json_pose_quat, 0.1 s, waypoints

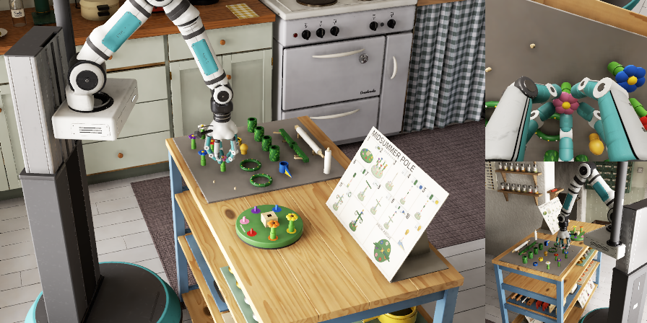R 472 116 865, 0 0 -100, 26 97 0, 30, tips 0 -23 145, 22 -7 145, 13 19 145, -13 18 145, -22 -7 145. Base. Camera 740 -1981 2073, -8 86 -50, 100 9 -1
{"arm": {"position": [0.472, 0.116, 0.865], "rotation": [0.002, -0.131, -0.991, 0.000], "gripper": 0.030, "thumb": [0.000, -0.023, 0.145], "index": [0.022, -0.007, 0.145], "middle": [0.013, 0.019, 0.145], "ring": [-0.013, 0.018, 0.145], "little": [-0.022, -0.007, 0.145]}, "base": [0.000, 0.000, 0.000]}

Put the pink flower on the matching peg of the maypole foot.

{"arm": {"position": [0.473, 0.116, 0.864], "rotation": [0.002, -0.129, -0.992, 0.000], "gripper": 0.012, "thumb": [0.000, 0.001, 0.131], "index": [-0.009, 0.003, 0.123], "middle": [-0.006, -0.008, 0.123], "ring": [0.006, -0.008, 0.123], "little": [0.010, 0.003, 0.123]}, "base": [0.000, 0.001, 0.000]}
